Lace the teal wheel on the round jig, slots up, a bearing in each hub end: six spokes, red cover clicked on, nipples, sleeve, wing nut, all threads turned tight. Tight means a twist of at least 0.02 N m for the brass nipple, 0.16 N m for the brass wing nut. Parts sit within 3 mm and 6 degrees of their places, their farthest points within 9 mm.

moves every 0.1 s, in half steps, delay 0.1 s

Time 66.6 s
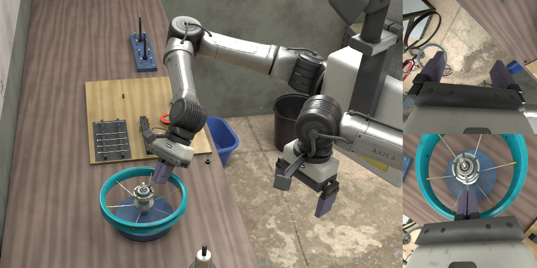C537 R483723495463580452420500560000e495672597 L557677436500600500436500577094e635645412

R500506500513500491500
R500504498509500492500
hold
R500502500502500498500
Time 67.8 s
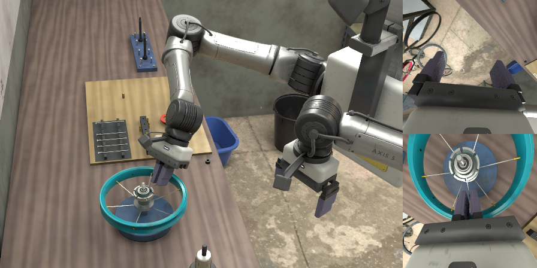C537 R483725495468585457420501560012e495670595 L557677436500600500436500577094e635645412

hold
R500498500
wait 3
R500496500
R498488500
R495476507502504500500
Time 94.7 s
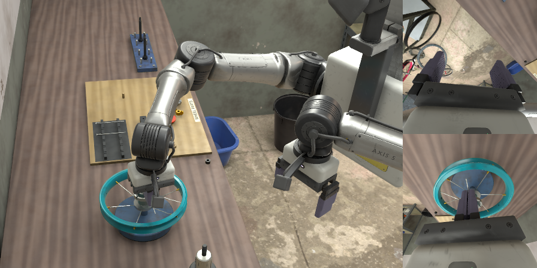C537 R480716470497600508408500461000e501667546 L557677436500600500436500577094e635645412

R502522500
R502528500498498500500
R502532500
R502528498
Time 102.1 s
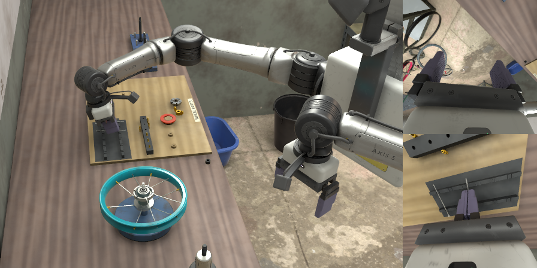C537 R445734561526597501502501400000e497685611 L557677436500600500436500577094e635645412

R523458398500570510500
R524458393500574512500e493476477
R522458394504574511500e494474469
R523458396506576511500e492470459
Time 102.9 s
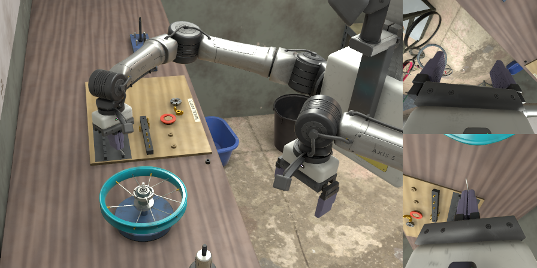C537 R455718517505600492413500450000e494675594 L557677436500600500436500577094e635645412

R523486398511574504500
R523492400511574504500
R525498399511576504500
R526498401513576502500
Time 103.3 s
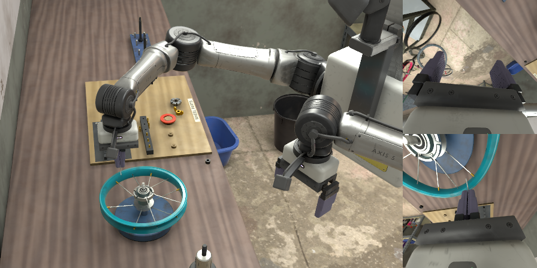C537 R459716499500600498400500495000e494671574 L557677436500600500436500577094e635645412

R524500404512572498500e521484386
R523498408510568498500e526492391
R521496420508558498500e526500401
R518500435506548497500e525506420
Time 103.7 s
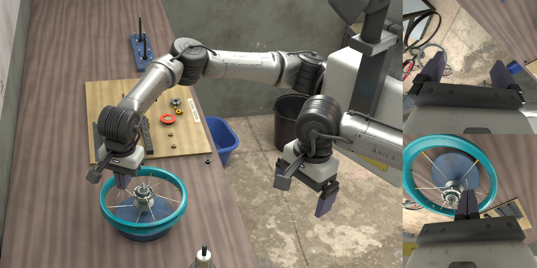C537 R464716479503600506411500545000e499670551 L557677435500600500436500577094e635645412

R513500453504536497500
R510500467504526499500
R505500483502514500500
R502500491500506500500
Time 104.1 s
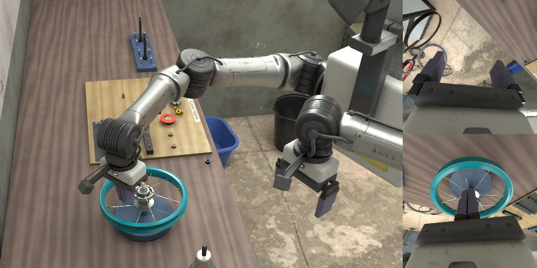C537 R466716472505600507419500559000e502671541 L557677435500600500436500577094e635645412

R500500498500502500500
hold
hold
R500500500
hold
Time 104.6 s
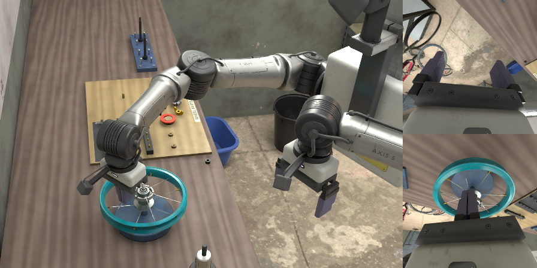C537 R466716472505600507420500560000e503671541 L557677436500600500436500577094e635645412

hold
R500506500
R500512498
R498522498
R498526498
R498530498498500502500
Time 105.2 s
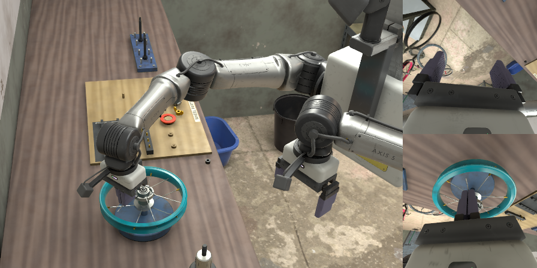C537 R466720472505600507420500560000e502673541 L557677436500600500436500577094e635645412

R497526496
R495518495
R495510493496500501500
R494506491493500503500
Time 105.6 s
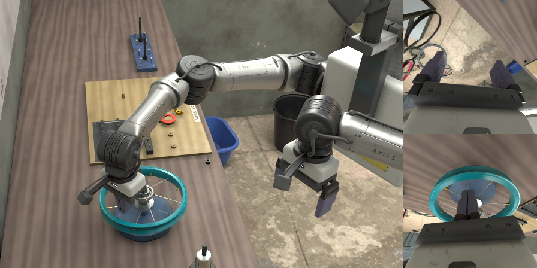C537 R465724471504600506420500560000e502675540 L558677436500600500436500577094e635645412

R495506495491500506500
R498506498491500508500
R500504500490500510500
R500502500491500508500
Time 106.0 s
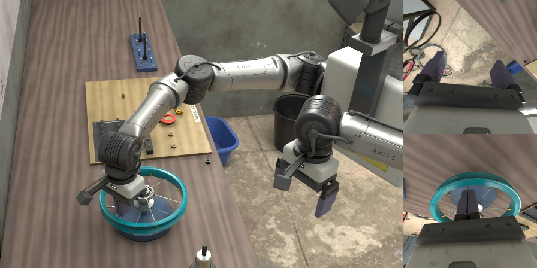C537 R465725470500600500420500560000e500675544 L557677436500600500436500577094e635645412

R500502500494500503500
hold
hold
R502502500500500500512
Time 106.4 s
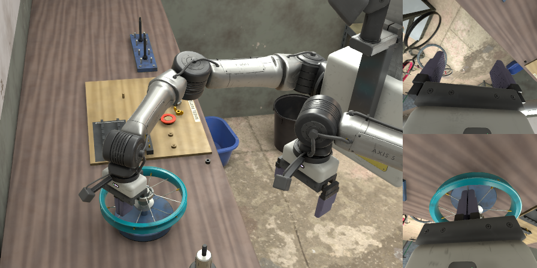C537 R464725470497600497420500560000e500674546 L557677436500600500436500577094e635645412

hold
hold
hold
R500500500
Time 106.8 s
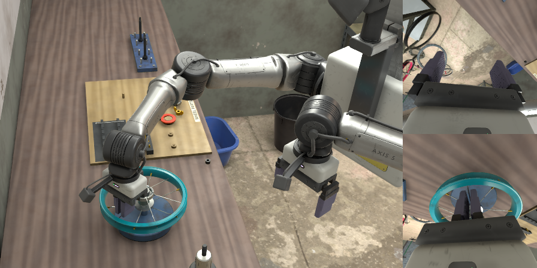C537 R465725470497600497420500560012e500675546 L558677436500600500436500577094e635645412

hold
hold
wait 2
R500494500
R500488500
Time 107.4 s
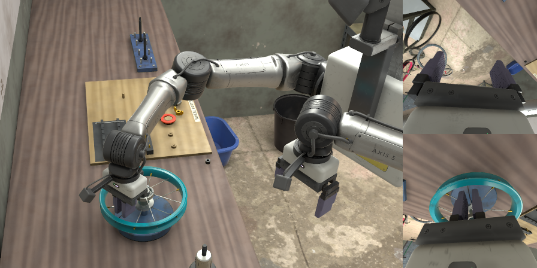C537 R465725470497600497420500560012e500674546 L557677436500600500436500577094e635645412

R498476502500502500500
R498466509500504500500
R494458524504510497500
R492458540507516495500
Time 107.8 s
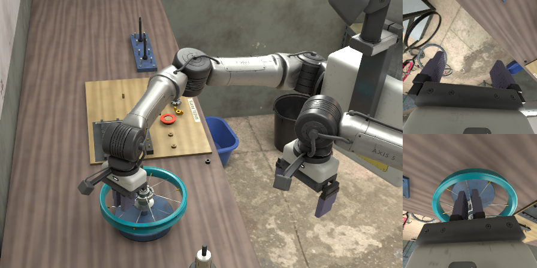C537 R464719472497600498422500562012e500671548 L557677436500600500436500577094e635645412

R486472566507520493500
R481490589507522493500
R474506609507522493500
R474514617507520493500
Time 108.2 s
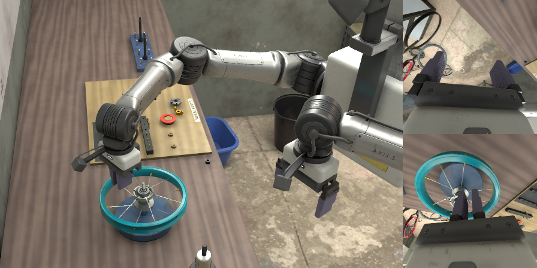C537 R460715489502600502432500573012e496669561 L557677436500600500436500577094e635645412

R475520621507518493500
R475518621507520493500e492500593
R473518621506520491500
R472518619506520491500
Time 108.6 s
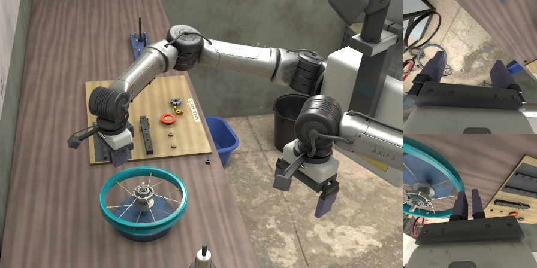C537 R455719514508599506443500582012e494670581 L557677436500600500436500577094e635645412

R472520619506520491500
R472518619505520493500
R473518621504520491500
R473518621504520491500
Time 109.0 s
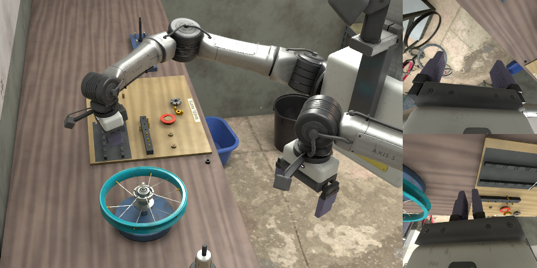C537 R449723539516599507456500590012e495673598 L557677436500600500436500577094e635645412

R474518619504520491500
R474518617504520491500
R475518613504518491500
R476516607503518493500e510508539
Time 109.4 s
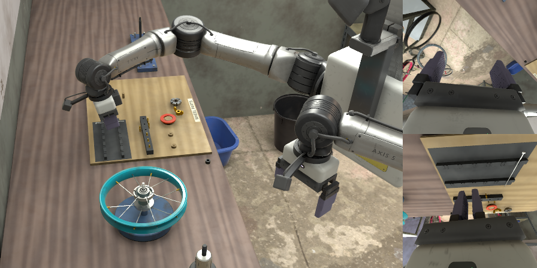C537 R444727564523597507469500595012e498677610 L557677436500600500436500577094e635645412

R479514592503514493500
R482510575503512493500
R488508553501510496500
R493506536502506498500
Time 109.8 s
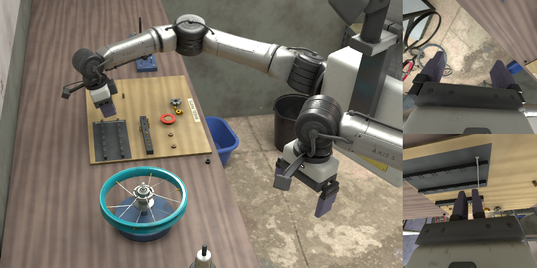C537 R440729580528596506478500598012e499679615 L557677436500600500436500577094e635645412

R496504521
R498502511500502500500
R498500502
hold
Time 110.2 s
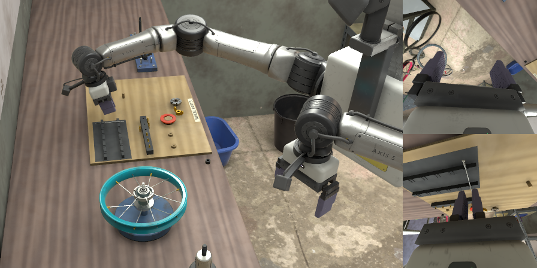C537 R440730583529596506480500598012e500679616 L557677436500600500436500577094e635645412

hold
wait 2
R500506500
R502516500
R504530501
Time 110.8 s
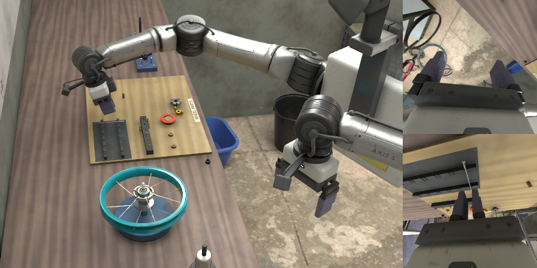C537 R440732583529596506480500598012e500680616 L557677436500600500436500577094e635645412

R504540501
R504542501
R504538499
R504526499502498500500
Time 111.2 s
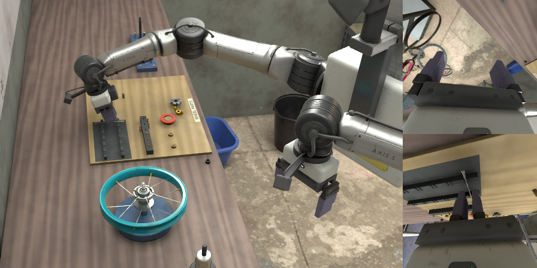C537 R441740583529596506480500598012e500683616 L557677436500600500436500577094e635645412

R502514500
R500504500500500500500
hold
hold
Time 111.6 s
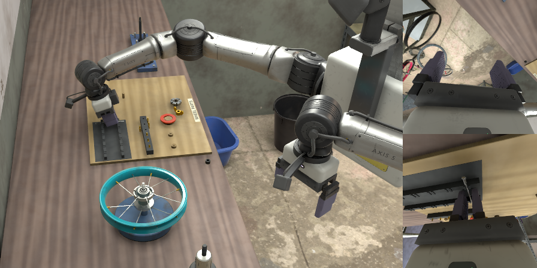C537 R441741583529596506479500598012e500683616 L557677436500600500436500577094e635645412

R500500500500500500488
hold
hold
hold
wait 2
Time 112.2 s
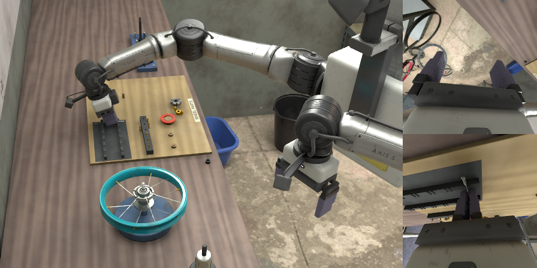C537 R441741583529596506479500598001e500683616 L557677436500600500436500577094e635645412

hold
hold
R500494500
R500488498500498500500
R502478489500492500500
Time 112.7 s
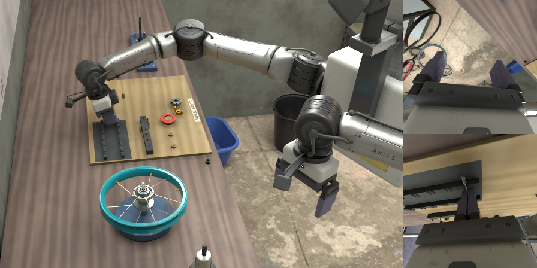C537 R441740583529596507479500598000e500683616 L557677436500600500436500577094e635645412

R504472477498480502500
R509470451497458505500
R515474428498438509500
R517476411496426509500e493478473
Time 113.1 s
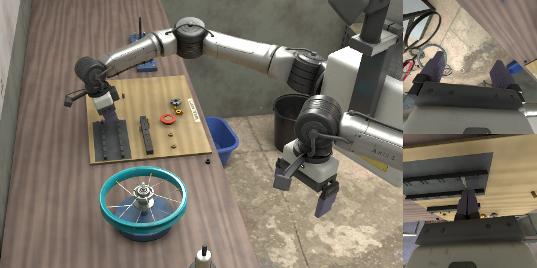C537 R442735576525596511459500591000e499680614 L557677436500600500436500577094e635645412

R517476407493424507500e492476467
R515476409493424505500
R515476408491424506500
R517478407491424504500
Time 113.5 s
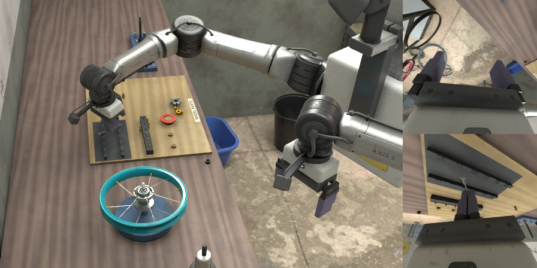C537 R445730557511598517417500556000e497676607 L557677436500600500436500577094e635645412

R519478407490422502500
R519478407488422502500
R519480407488424500500
R518482405489424498500e494486450
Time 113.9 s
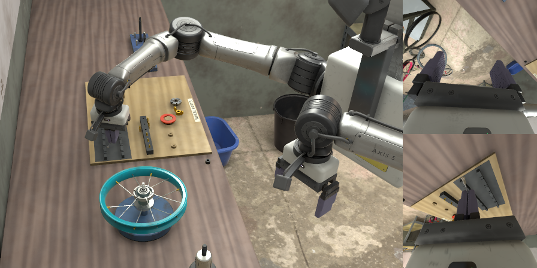C537 R449725538501599512400500504000e495674598 L557677436500600500436500577094e635645412

R518482405489422498500e493486444
R518480405489422496500
R521484406491424494500
R522484406491424494500
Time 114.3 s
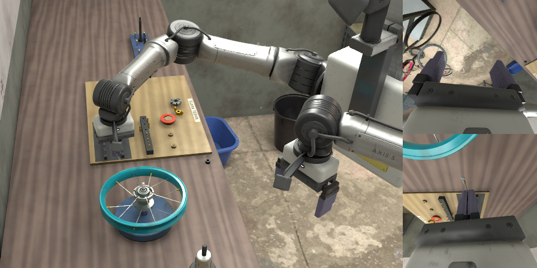C537 R454721516499600504417501445000e494672585 L557677436500600500436500577094e635645412

R522484406491424494500
R521484408492426491500
R520484415494428491500
R518486425497438493500
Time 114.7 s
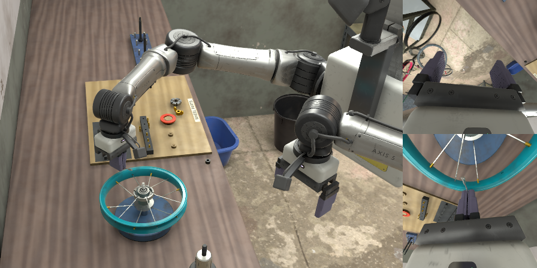C537 R457718499503600499451500413000e494673570 L557677436500600500436500577094e635645412

R514490438497448494500
R512492455499460496500
R508494470499472496500
R505496483500484498500
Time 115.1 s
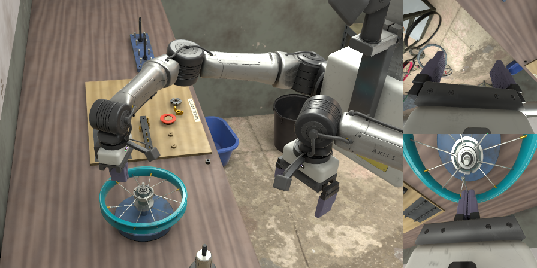C537 R460716487508600499484500401000e496673559 L557677436500600500436500577094e635645412

R500498492
R500500498500498500500
R500500500
hold
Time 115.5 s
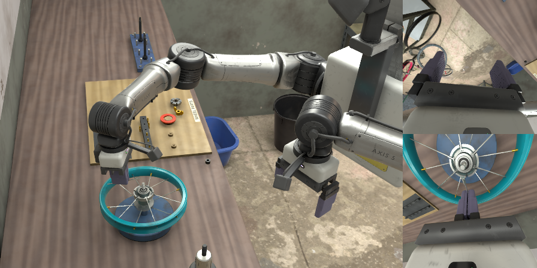C537 R461715485508600499489500401000e496674557 L557677436500600500436500577094e635645412

R500500500
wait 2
R500506500
R498512500
R498522500
R498528500
